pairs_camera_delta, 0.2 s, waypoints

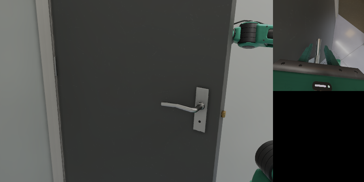R 221 14 1129, -49 86 14, 53 17 83, 50. Camera 1496, 1 -95 -31

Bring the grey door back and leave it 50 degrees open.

position x=+16 y=-24 z=+0 rotation rx=+0.0 ry=+0.0 rz=-0.1
